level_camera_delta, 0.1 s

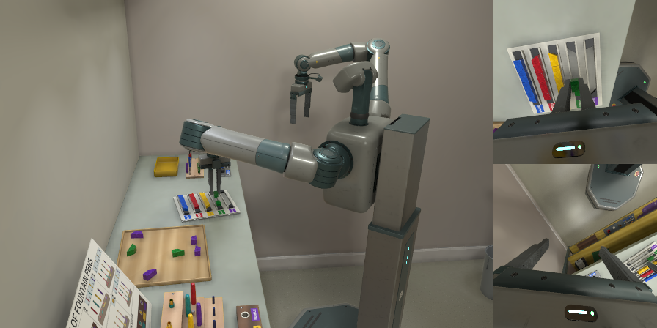R 259 583 2022, 0 100 0, -56 0 -83, 128. L -132 820 1702, 0 100 0, 95 0 30, 19. Base. Camera 886, 0 38 93, 100 0 0

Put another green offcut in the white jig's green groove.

R500500500500500500500 L500502500499499500481 B500500500
